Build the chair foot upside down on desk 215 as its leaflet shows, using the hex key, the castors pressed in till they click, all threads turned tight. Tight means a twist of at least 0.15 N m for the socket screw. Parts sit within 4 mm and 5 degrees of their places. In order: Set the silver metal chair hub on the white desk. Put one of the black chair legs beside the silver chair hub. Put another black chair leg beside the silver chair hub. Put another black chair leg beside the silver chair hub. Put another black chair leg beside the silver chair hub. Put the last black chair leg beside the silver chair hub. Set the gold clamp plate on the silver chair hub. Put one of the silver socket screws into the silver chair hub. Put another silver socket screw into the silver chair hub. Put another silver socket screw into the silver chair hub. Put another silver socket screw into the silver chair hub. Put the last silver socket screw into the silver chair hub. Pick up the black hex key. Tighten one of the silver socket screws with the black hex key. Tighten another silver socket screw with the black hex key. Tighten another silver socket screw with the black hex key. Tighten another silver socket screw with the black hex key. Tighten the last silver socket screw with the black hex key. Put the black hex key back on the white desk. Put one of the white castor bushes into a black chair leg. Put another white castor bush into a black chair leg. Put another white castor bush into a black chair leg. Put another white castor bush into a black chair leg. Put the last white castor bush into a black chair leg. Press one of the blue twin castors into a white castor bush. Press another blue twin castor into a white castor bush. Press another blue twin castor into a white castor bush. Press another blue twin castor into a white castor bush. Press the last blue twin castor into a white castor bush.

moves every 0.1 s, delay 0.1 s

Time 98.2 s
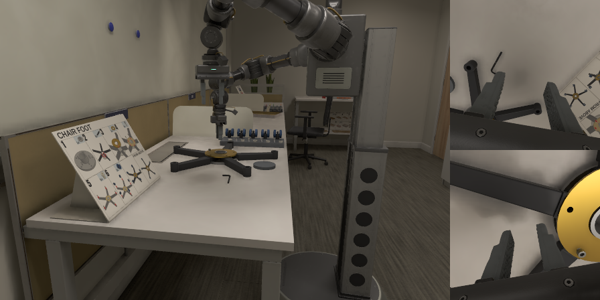C514 R494590672500600500538500407030e542498700 L489531532500600500403500477050e504441476

R527500555500452500500e530485533
R527500556500452500500e532484531
R528500557500452500500e533485529
R527500555500453500500e531488525
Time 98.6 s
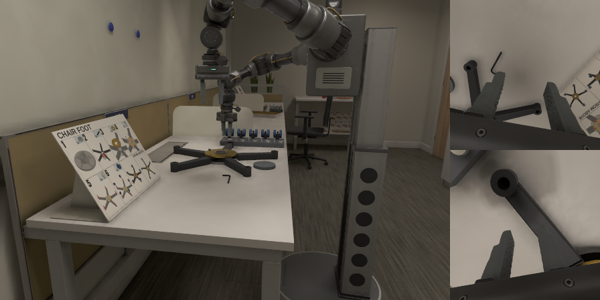C514 R504590693500600500585500447030e554493713 L489531532500600500403500477050e504441476

R526502554500454500500e529488521
R523503550500457500500
R519506540500465500500
R513507527501476500500
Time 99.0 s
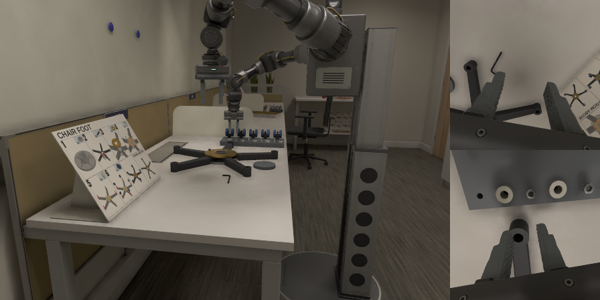C514 R514591713500600499600500504030e565488721 L489531532500600500403500477050e504441476

R507506513501487500500
R502503505
hold
hold
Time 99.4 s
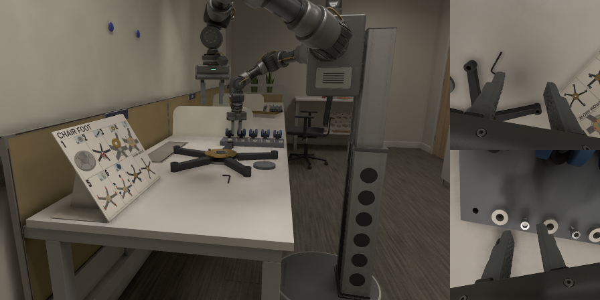C514 R517593721500600500597500526030e568488723 L489531532500600500403500477050e504441476

hold
R500507500
R500514500
R500518500
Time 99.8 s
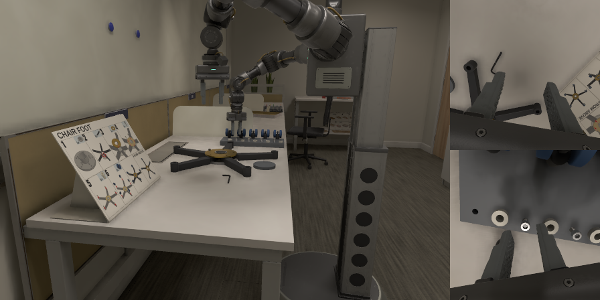C514 R517595721500600500597500526030e567489723 L489531532500600500403500477050e504441476

R500515500
R500510500
R501506500
hold
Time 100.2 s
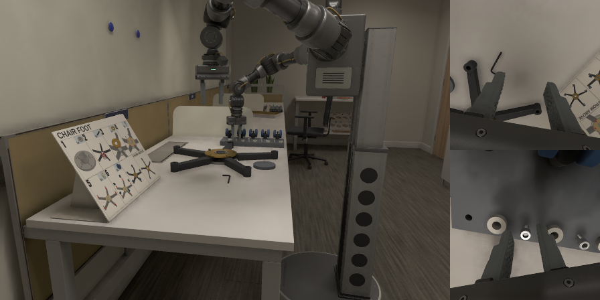C514 R517600721500600500597500526030e566492722 L489531532500600500403500477050e504441476

hold
hold
R500500500500500500470
hold
hold
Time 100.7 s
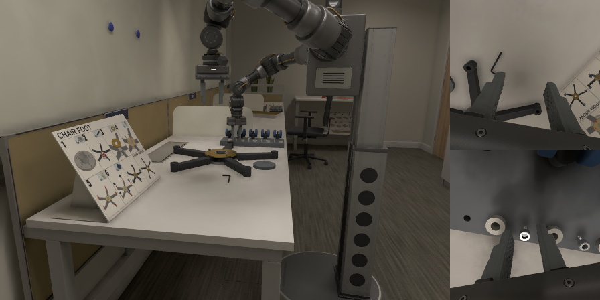C514 R518600721500600500597500526024e566493722 L489531532500600500403500477050e504441476

hold
hold
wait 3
R500485500
R499470499500499500500
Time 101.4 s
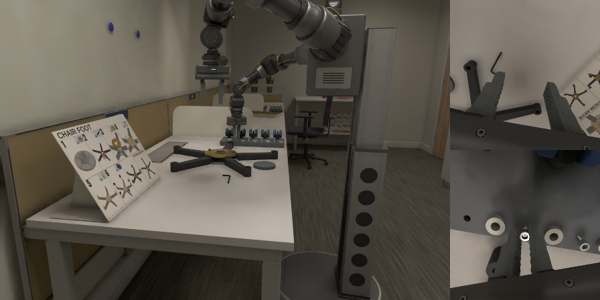C514 R518600721500600500597500526012e566493721 L489531532500600500403500477050e504441476

R497464493500493500500
R495470484500485500500
R490479470500470500500e487483495
R484486458500458500500
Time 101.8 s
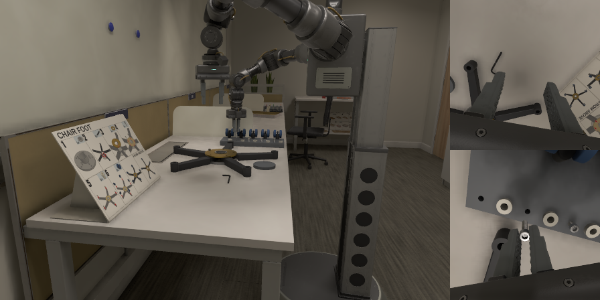C514 R516588717499600501593500538012e568486723 L489531532500600500403500477050e504441476

R482493450500450499500
R481496448500449499500
R481498447499449500500
R482499449499449500500e466492474
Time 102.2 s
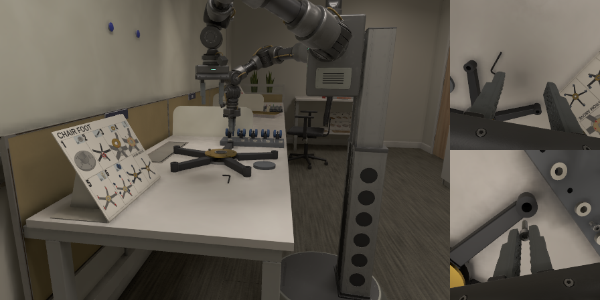C514 R509586699500600500552500586012e558482718 L489531532500600500403500477050e504441476

R483500449500449500500
R482499449500449500500
R482500448500449500500
R481500448500448500500
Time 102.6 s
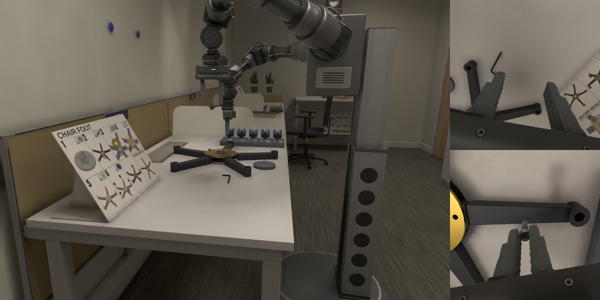C514 R503586679500600500487500599012e546479707 L489531532500600500403500477050e504441476

R482500449500449500500
R481499449500449500500e473500462 Le500501500
R482499449500449500500e474500460
R482500449500449500500
